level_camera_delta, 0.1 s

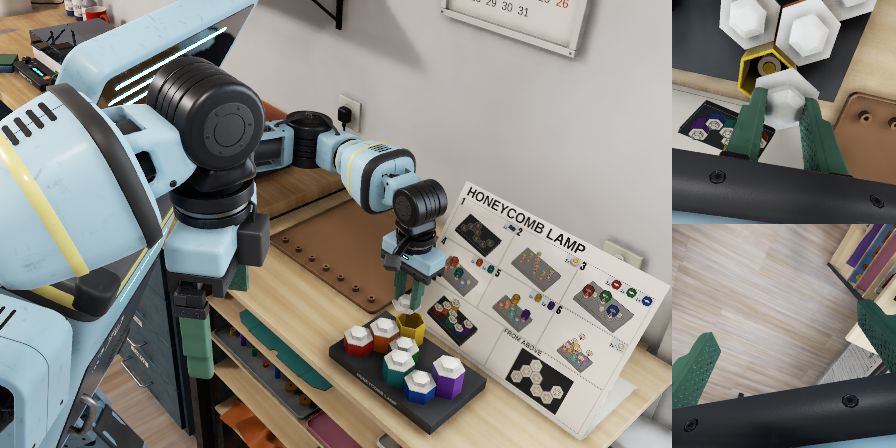R -90 427 476, 0 100 0, 15 0 99, 110. L 166 807 972, 0 100 0, -69 0 72, 27. Base. Camera 927, 2 55 83, 100 -4 0

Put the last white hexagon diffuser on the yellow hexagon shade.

R500500500 L508506486500500500494 B500500500
